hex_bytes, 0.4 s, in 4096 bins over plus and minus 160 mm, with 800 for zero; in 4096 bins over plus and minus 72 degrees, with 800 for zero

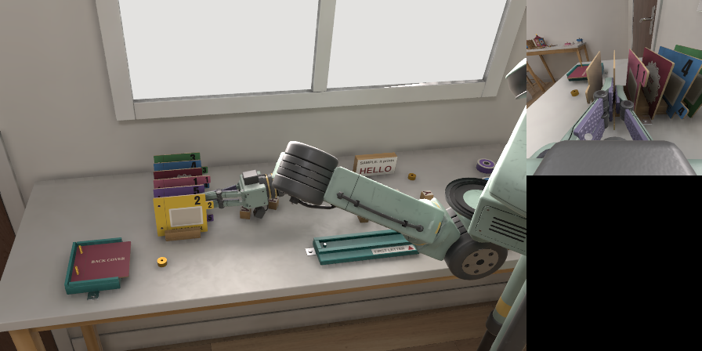R -126 739 928, -97 13 -18, -17 8 98, 2. Base. Camera 815, 1 58 81, 100 -2 0

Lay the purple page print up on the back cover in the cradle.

83E7FE7FB800800800FF3800800800
